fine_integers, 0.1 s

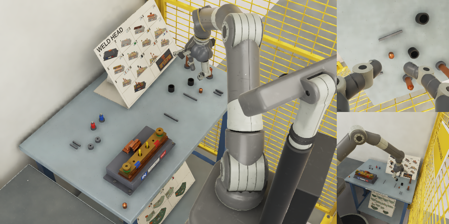R 428 -517 155, 8 -4 -100, 84 -54 9, 33, tips 0 -29 176, 30 119 162, 0 27 178, -30 124 157. Camera -69 748 1446, 29 -59 -75, -89 -45 0
42829,-51678,15484,26932,14708,755,3288,0,-2932,17557,3034,11869,16231,0,2686,17841,-3034,12435,15707

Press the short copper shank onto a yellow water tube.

42539,-56993,14452,27185,14162,599,3323,0,-2948,17552,3034,12328,15866,0,2697,17835,-3034,12411,15740
